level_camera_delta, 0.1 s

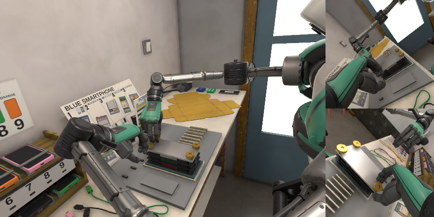R -57 388 657, -1 100 -1, -26 -1 -97, 35, tips 15 21 124, 23 71 125, 6 71 125, -10 41 66, -21 39 59. L -97 327 462, 16 94 31, -46 35 -82, 17, tips 15 -31 125, 23 -63 125, 6 -63 125, -10 -41 66, -21 -39 59. Base. Camera 494, -3 38 92, 100 9 0

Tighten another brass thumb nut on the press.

R499500501500480500501t500500500i500500500m500501500r500501499l500500500 L500500500500500500501t500500500i500500500m500501500r500501499l500500500 B500500500
